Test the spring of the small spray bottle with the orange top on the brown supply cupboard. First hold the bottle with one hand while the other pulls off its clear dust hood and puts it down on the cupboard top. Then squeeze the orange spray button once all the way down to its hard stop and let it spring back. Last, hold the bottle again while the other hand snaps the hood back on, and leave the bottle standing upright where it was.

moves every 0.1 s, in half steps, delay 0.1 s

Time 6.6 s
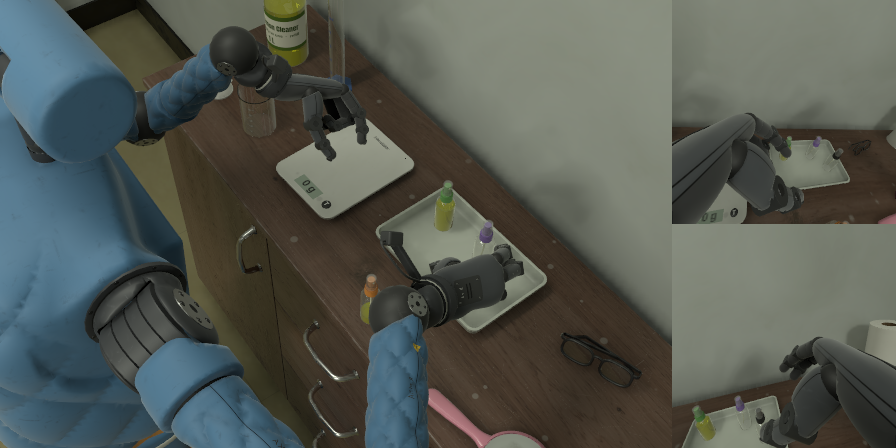C552 R545758430503571570599487509070t517504623i527590625m506590625r487540567e507725317 L502755485539571442428485433026t517485624i526427625m506457575r487460567e414773519

R435582501502478513500 L486526445503494506500i500499500m500499500e507502490
R431576500502478510500 L484524448503494506500e508498494
R432570496502480510500 L484522454501496504500e508496500
R432560496502480510500 L485516463501496504500e507494501
R445544497500484508500 L488510475e507492504
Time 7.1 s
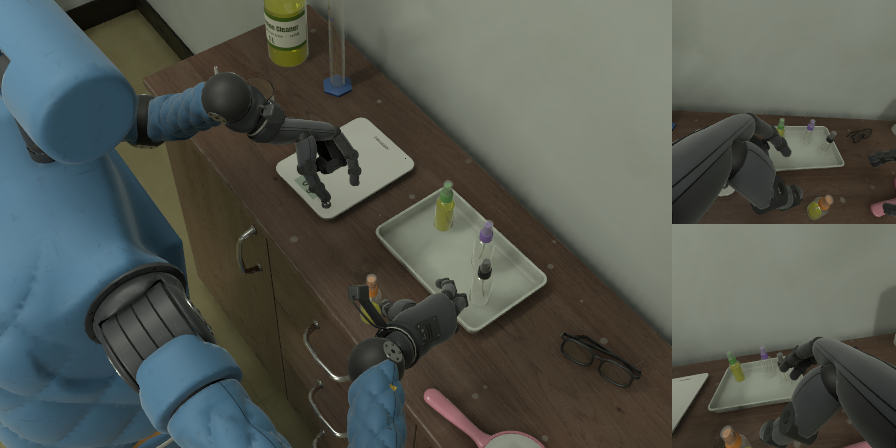C552 R527780430481569570596496529070t517504623i527590625m506590625r487540567e503727315 L499763471539574446432483428024t517482624i526426625m506456575r487460567e416774518

R460528498500488506500 L491504483e506490508
R477514498 L494502492500498500500e503494508
hold
R497498500
L496498501
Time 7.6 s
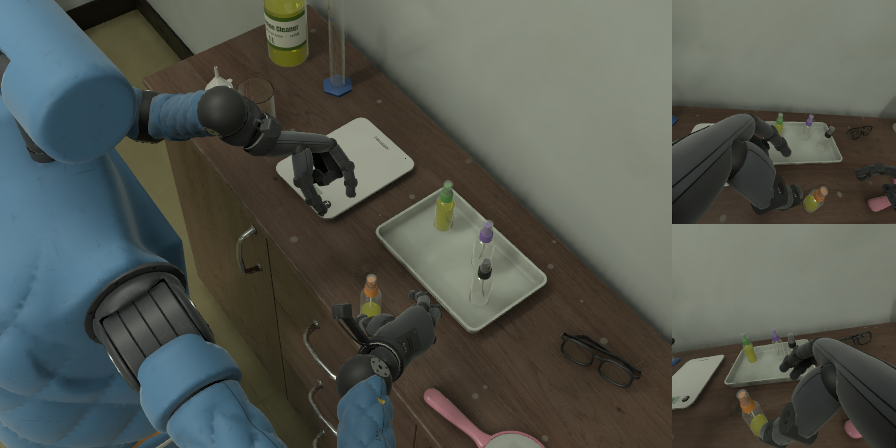C552 R519786429474568569593500536070t517504623i527590625m506590625r487540567e502729314 L498764467539575446433483427024t517482624i526426625m506456575r487460567e417772519

hold
R497496500 L497498500
hold
R494494500 L496496499
R494494500 L494496500
hold
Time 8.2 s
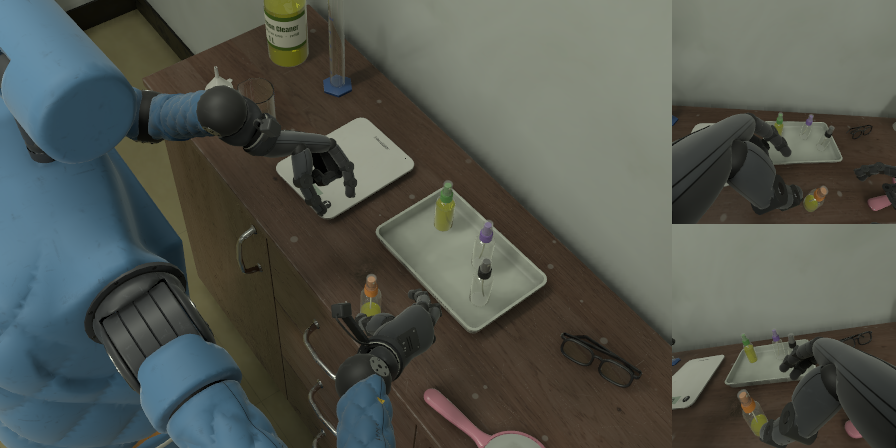C552 R519785429474568569593500536070t517504623i527590625m506590625r487540567e502729314 L497764467539575446433483427024t517482624i526426625m506456575r487460567e417772519

hold
hold
R496508507t500505500i500496500m500496500e506510506 L501506496t500499500
R492520517t500506500i499491500m500490500 L505516489t500495499i500505499m500500499r500500499
R486538531t500506500i499490500m500494500 L512530481t500498500i500502500m500501500
R482556541t500505500i500496500m500495500 L518542476t500496499i500504499
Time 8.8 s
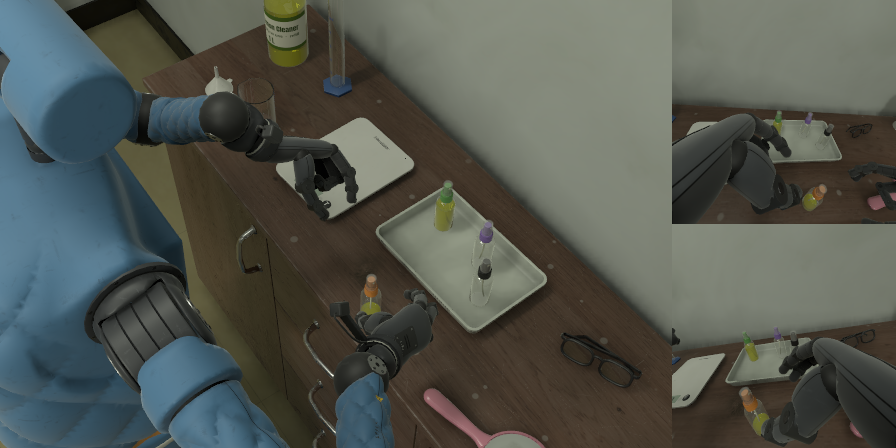C552 R518789432474568569593500535060t517508623i527584625m506584625r487540567e503732316 L499767466539575446433483427021t517480623i526428624m506456575r487460567e417773518

R481562548t500505500i500497500m500497500 L519548471t500491499i499508499m500500498r500500497
R480560550 L518544473t500498500i500501500m500499500r500500501
R481548543500500500500t500502500i500498500m500499500 L512534479t500496500i500504500m500500499r500500499
R484534534t500507499i500495499m500496499r500500498 L507520487t500505501i501495501m500500501r500500502
R489520523t500501500i500499500m500499500r500500499 L503508494
